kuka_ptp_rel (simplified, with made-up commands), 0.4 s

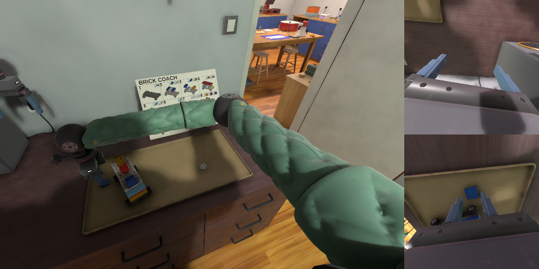R joints 79 1 -93 96 -102 88 -11, 597 292 48, 0 0 -100, 96 29 0, 40. L joints 80 66 -67 96 -93 104 -150, 775 520 262, 0 0 -100, 0 100 0, 110. Torso joints 641. Camera 146 -10 608, 73 -16 -66, -21 -98 1

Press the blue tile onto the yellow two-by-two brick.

R: PTP_REL {A1 -0.38, A2 -0.02, A3 -0.36, A4 -0.27, A5 -0.40, A6 -0.37, A7 -0.15}
